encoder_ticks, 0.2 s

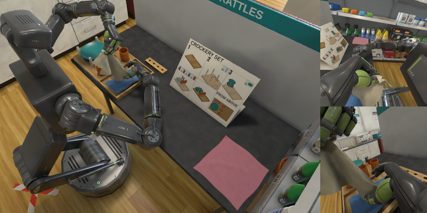R joints 52 45 -57 109 111 -43 11, 406 -7 917, -44 70 -56, 75 63 20, 64, tips 15 7 125, 24 86 126, 6 87 126, -10 40 66, -22 39 60. L joints 99 39 -80 99 146 -73 2, 331 26 1078, -69 -18 -70, -26 97 0, 0, tips 14 -39 126, 25 -52 126, 6 -52 127, -10 -43 56, -22 -42 51. Torso joints 324. Base. Camera 18 -760 1753, 37 44 -82, 76 -65 0
2638,2564,1403,3284,3314,1555,2174,64,15,7,125,24,86,126,6,87,126,-10,40,66,-22,39,60,3179,2493,1142,3171,3713,1219,2067,0,14,-39,126,25,-52,126,6,-52,127,-10,-43,56,-22,-42,51,324,0,0,2048

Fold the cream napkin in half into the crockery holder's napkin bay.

2624,2568,1398,3303,3295,1585,2182,65,15,7,125,24,86,126,6,87,126,-10,40,66,-21,39,60,3178,2493,1142,3171,3713,1219,2067,0,16,-56,121,22,-43,123,5,-45,123,-11,-43,56,-22,-42,51,324,0,0,2048
